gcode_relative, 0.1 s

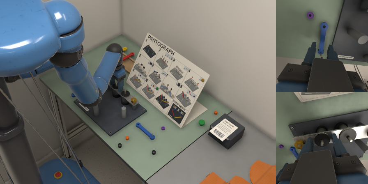R 463 23 860, 0 0 -100, 0 -100 0, 56. L 346 179 843, 0 0 -100, -5 -100 0, 34. Base. Camera -341 -1011 2146, 47 51 -72, 74 -67 0

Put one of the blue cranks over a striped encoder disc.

T1 G91 G1 X0.0 Y-1.4 Z7.3 A0.0 B0.0 C0.5 S55.8
